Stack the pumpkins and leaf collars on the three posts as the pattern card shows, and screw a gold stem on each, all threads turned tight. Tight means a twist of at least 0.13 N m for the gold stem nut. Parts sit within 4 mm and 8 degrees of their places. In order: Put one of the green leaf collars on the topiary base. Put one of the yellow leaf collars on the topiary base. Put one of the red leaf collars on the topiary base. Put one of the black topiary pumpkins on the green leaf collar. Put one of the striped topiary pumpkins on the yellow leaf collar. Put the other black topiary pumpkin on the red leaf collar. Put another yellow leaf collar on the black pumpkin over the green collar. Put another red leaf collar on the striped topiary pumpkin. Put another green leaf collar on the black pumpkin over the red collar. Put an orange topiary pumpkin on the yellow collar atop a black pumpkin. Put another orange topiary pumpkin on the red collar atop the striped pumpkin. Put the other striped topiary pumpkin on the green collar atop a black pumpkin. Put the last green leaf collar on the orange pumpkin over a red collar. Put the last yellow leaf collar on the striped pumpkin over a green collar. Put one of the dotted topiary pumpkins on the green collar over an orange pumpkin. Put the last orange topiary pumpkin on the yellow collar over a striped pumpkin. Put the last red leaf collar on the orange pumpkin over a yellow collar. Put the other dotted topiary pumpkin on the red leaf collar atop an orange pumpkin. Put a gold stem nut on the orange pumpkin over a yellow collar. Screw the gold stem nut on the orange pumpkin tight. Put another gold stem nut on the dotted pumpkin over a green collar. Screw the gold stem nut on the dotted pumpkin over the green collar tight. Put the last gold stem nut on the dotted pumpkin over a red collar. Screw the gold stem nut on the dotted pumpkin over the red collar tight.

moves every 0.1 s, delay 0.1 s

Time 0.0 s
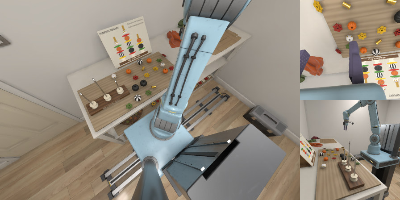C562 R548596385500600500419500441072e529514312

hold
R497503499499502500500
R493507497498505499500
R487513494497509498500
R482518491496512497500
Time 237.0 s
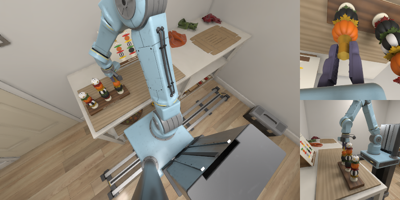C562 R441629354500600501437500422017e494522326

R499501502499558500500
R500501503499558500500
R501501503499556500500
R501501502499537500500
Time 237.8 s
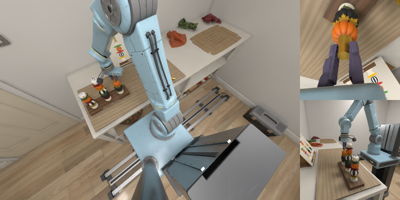C562 R440629356500600500401500510017e489522322

R500500500500500500500
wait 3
R500500499500498500510
R500501498500492500500
R499501496500472500500
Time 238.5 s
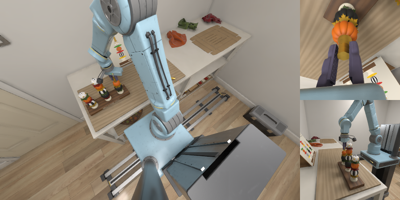C562 R440629356500600500400500508022e489522322

R498501494500452500500
R499500494500443500500
R502500494500442500500
R505500495500443500500
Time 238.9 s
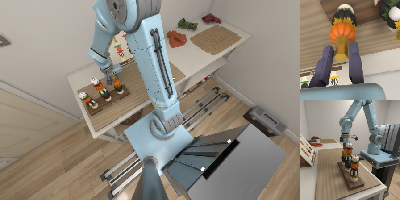C562 R440629353500600500418500442027e492522324

R505500496500443500500
R506500498500443500500
R506500499500444500500
R506500500500444500500
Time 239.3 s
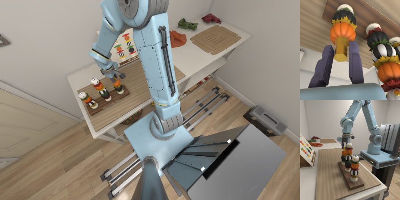C562 R443629352500600500500500400027e498522329

R506500501500443500500e516503514
R506500503500444501500
R506500505500445501500
R504500505500445500500
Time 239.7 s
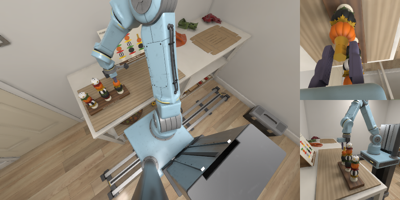C562 R445629353500600500568500427027e502524333

R502500505500446500500
R502500506500447500500
R501500506500447500500
R499500506500446501500
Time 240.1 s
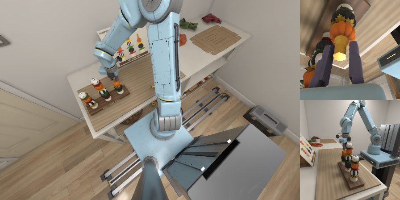C562 R446629355500600500600500499027e508527340

R497501505500445500500e512516525
R495501503500447500483e516526537
R495500501500467500500e513522529
R498500500500492500500e504508509
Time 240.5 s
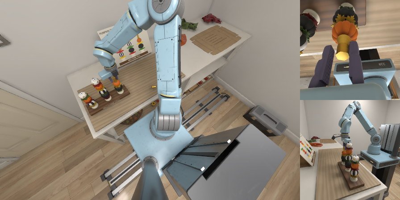C562 R444629357500600500572500569024e513534351

R500500497500520500500e489486481
R501500497499543500500e482476468
R501500496500553500500
R501500496500555500500
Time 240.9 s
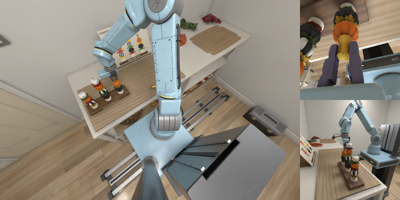C562 R445629356500600500596500528017e509529345

R500500496500556500500
R500500496500556500500
R499500497500556500500
R498500497500557500500
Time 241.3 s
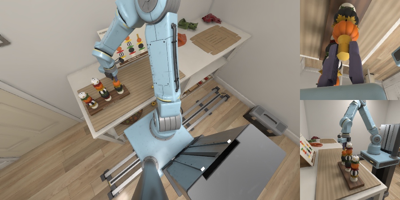C562 R444629354500600500590500457017e506526339

R498500498500557499500
R498500498500557499500
R498501499500557499500
R498501500500557499500e490498491
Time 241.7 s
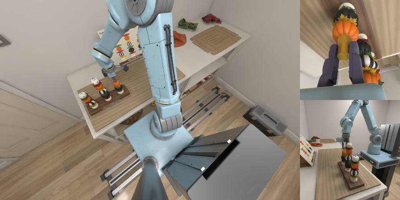C562 R443629353499600500517500401017e499523330

R498501500500557499500
R498501501499557499500
R498501501499557499500
R499501502499557499500
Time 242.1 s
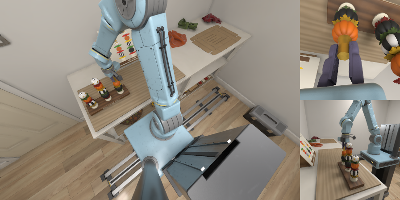C562 R441629354500600500445500416017e495522327

R500501502499557500500
R500501503499558500500
R501501503499557499500
R501501502499536499500
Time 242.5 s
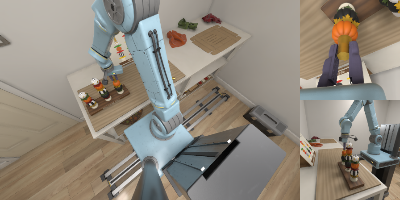C562 R440629355499600501401500487017e491522323

R501501500499514500500
hold
hold
R500500500500500500500
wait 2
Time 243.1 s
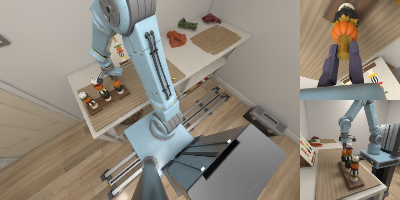C562 R440629356500600500401500510017e489522321

hold
R500500499500497500510
R500501498500492500500
R499501496500473500500
R498501494500452500500
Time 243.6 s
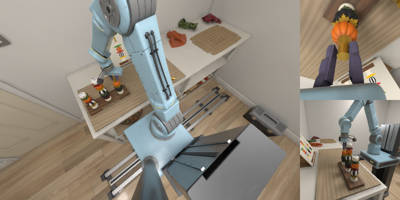C562 R440629356500600500400500505027e489522321

R499500494500442500500
R502500494500440500500
R505500495500442500500
R506500496500443500500
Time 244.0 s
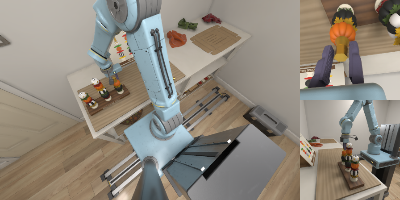C562 R440629353500600500427500432027e492522325

R506500497500443500500
R506500499500443500500
R506500501500444500500
R506500502500444500500e515503514
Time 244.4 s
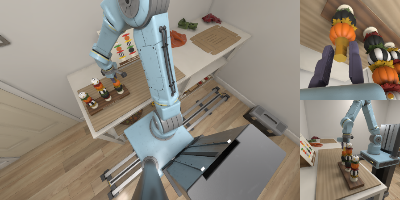C562 R443629352500600500503500400027e497522329

R506500503500444501500
R505500504500444501500
R504500505500444500500
R503500505500445500500
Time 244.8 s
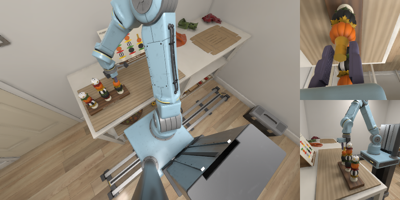C562 R445629353500600500583500445027e505525336

R502500506500446500500
R500500506500446500500
R498500506500446500500
R496500504500445501500e512515524
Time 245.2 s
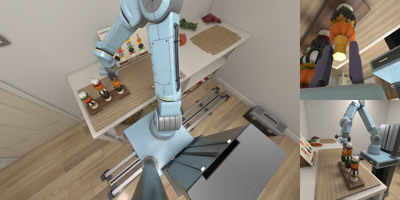C562 R446629356500600500599500512027e508527342

R495500502500450500483e515522532
R496500502500471500500e511518523
R498501500500497500500e501503503
R500500498500526500500e491488484
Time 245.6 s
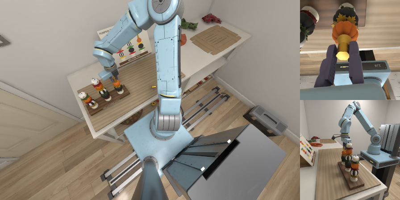C562 R444629357500600500570500571018e513535352

R501500497499546500500
R501500496500553500500
R501500496500555500500
R500500496500554500500
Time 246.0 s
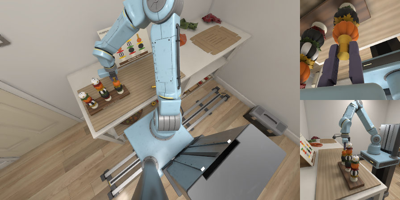C562 R445629355500600500599500513017e508528343

R500500497500554500500
R499500497500555500500
R499501497500556499500
R498501498500556499500
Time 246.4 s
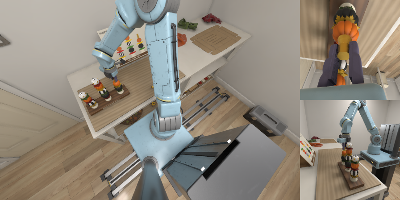C562 R444629354499600500583500445017e505525338

R498501498500556499500
R498501499500557499500
R498501500500557499500
R498501500500557499500
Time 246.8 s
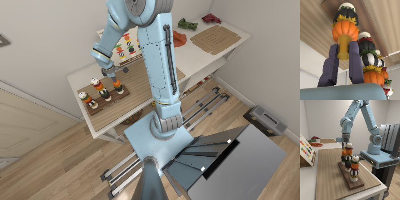C562 R443629353499600500515500401017e499523331

R498501501499556499500
R499501501499557499500e491499493
R499501502499558500500
R500501502499557500500
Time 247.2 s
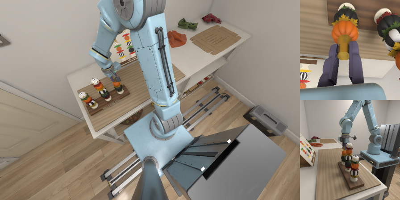C562 R441629354500600501435500424017e494522326

R500501503499558499500
R500501503499555499500
R501501501499535500500
hold
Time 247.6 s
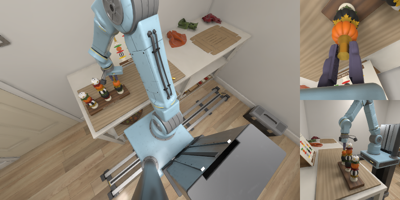C562 R440629356500600501400500505017e489522322

R501501499499502500500
hold
hold
R500500500500500500500
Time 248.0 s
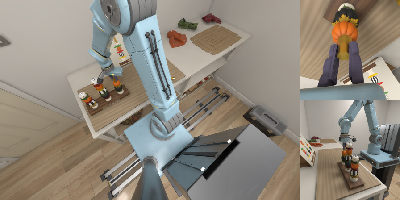C562 R440629356500600501401500510017e489522322

hold
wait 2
R501500499500497500510
R500501498500492500500
R499501495500472500500
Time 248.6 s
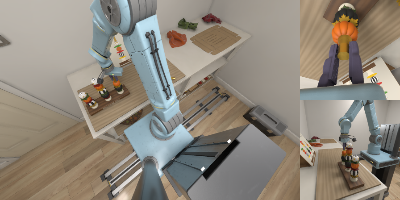C562 R440629356500600501400500505023e489522322

R498501494499452500500
R499500494500442500500
R502500495500441500500
R505500495500441500500
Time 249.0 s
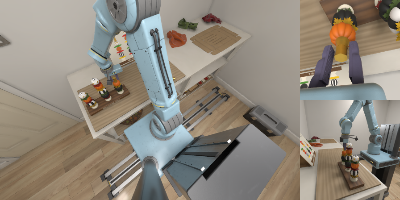C562 R440629353500600500426500432027e493522325

R506500496500443500500
R506500497500443500500
R506500498500444500500
R506500501500444500500
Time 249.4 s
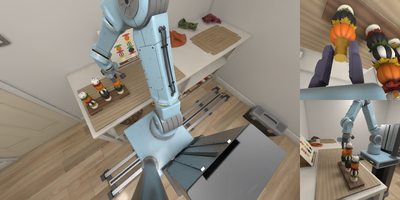C562 R443629352500600500502500400027e498523329

R506500502500443501500e516503514
R506500503500445501500e516505516
R505500504500445500500
R504500504500446500500
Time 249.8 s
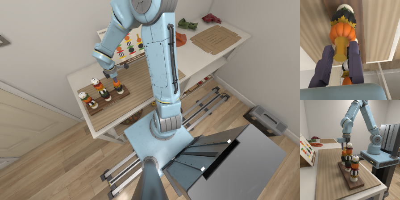C562 R445629353500600500569500428027e502524334

R503500505500447500500
R502500506500447500500
R500500507500446501500
R499500506500446501500
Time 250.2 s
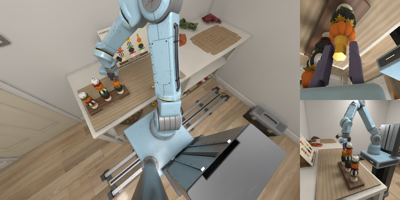C562 R446629355500600500600500500027e508527340

R497500504500445500500e512517526
R494501502500448500483e516527537
R496501502500469500500e512522528
R499500501500495500500
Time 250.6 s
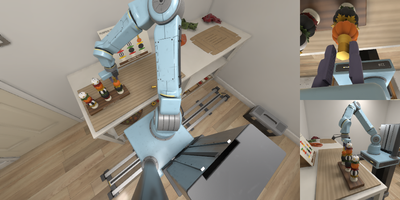C562 R444630357500600500572500570019e514534352

R500499498500522500500
R501500497500542500500
R501500497500551500500
R501500497499553500500
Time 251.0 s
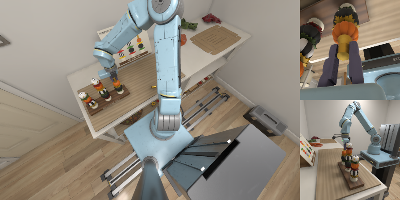C562 R445630356500600500593500537017e513534352

R500500497499554500500e492490485
R500500497500555500500
R499500497500554500500
R499500497500554499500
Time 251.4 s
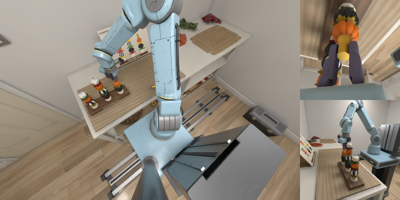C562 R444629354500600500591500458017e509529345

R499500498500554499500
R498500498500554500500e489494487
R498500499500554499500
R498500499499554499500
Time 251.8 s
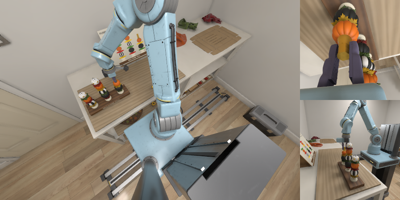C562 R443629353499600500533500406017e504526338

R499500500500550499500
R499500500500543499500
R500500500499535500500
R500500500499528500500
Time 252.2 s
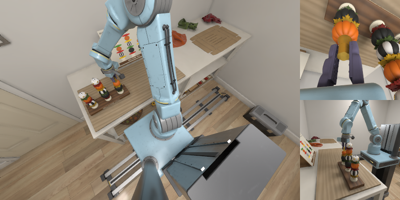C562 R442629353500600501466500406017e499524333

R500500500500520499500
R500501500500514499500
R500501500500508500500
hold
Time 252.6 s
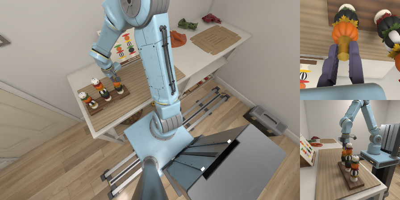C562 R441629354500600501442500418017e497523330

hold
R501501500499500500510
hold
hold
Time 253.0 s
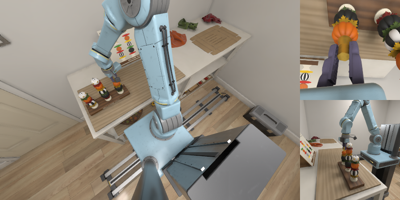C562 R441629354500600500442500419020e497523330

hold
R500501500
R499501499
R498500498
R498494497
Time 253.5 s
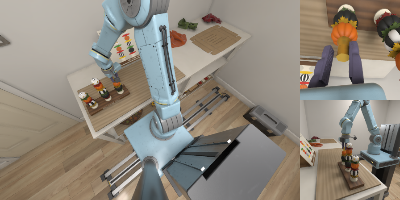C562 R441630353500600500442500419027e497523331

R499488499
R500482500
R500480500
R500486499
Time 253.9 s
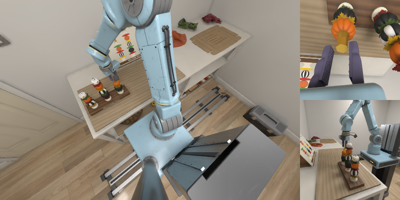C562 R441624353500600500442500419027e498522328

R500495500
hold
hold
R505495501500499500500
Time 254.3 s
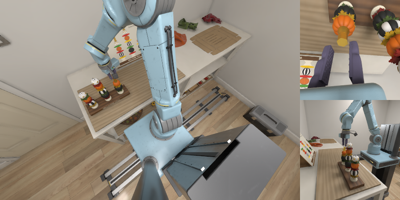C562 R441621353500600500442500419027e500521326

R511492502500497501500
R522500504500493503500
R532512506499489503500
R539520509498486504500e524500508
